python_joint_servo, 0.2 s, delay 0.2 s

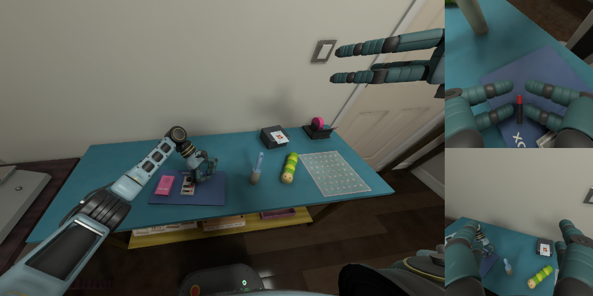R joints 25 69 42 136 -85 87 -65, 383 -292 477, 87 36 -33, 37 -93 -4, 112, tips 19 -66 131, 19 66 131, -19 66 131, -19 -66 131. L joints 52 9 -48 57 85 -97 -4, 467 -10 26, -45 -55 -71, -77 64 0, 13, tips 19 15 108, 19 -14 107, -19 -15 107, -19 14 107. Torso joints 545. Base. Camera 132 -12 558, 68 -9 -73, -13 -99 0
right.servo_j([0.439, 1.197, 0.734, 2.372, -1.489, 1.520, -1.126])
right.gripper.move(0.112)
right.move_thumb(0.019, -0.066, 0.131)
right.move_index(0.019, 0.066, 0.131)
right.move_middle(-0.019, 0.066, 0.131)
right.move_ring(-0.019, -0.066, 0.131)
left.servo_j([0.900, 0.157, -0.839, 0.999, 1.488, -1.689, -0.062])
left.gripper.move(0.013)
left.move_thumb(0.019, 0.015, 0.108)
left.move_index(0.019, -0.014, 0.107)
left.move_middle(-0.019, -0.015, 0.107)
left.move_ring(-0.019, 0.014, 0.107)
torso.move(0.545)
base.move(0.000, 0.000, 0.000)

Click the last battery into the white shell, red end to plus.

left.servo_j([0.900, 0.157, -0.840, 0.999, 1.487, -1.687, -0.062])
left.gripper.move(0.006)
left.move_thumb(0.019, 0.011, 0.109)
left.move_index(0.019, -0.011, 0.109)
left.move_middle(-0.019, -0.011, 0.109)
left.move_ring(-0.019, 0.011, 0.109)
